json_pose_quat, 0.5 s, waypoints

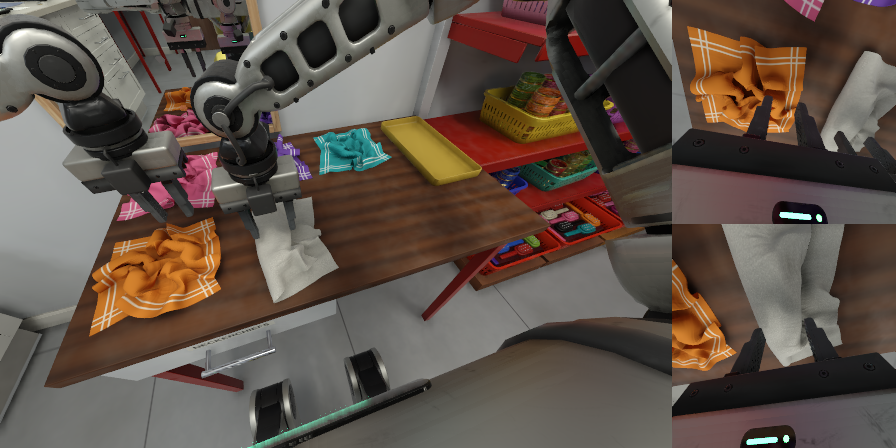R 385 9 794, 0 0 -100, 2 -100 0, 53. L 438 160 827, 0 0 -100, 2 -100 0, 31. Base. Head -17 50. Camera 113 -23 1100, 61 -19 -77, -30 -96 0
{"right": {"position": [0.385, 0.009, 0.794], "rotation": [0.001, -1.000, -0.012, -0.001], "gripper": 0.053}, "left": {"position": [0.438, 0.160, 0.827], "rotation": [0.000, -1.000, -0.012, 0.000], "gripper": 0.031}, "base": [0.000, 0.000, 0.000], "head": [-0.300, 0.876]}

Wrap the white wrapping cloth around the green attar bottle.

{"right": {"position": [0.385, 0.009, 0.761], "rotation": [0.002, -1.000, -0.012, -0.001]}}
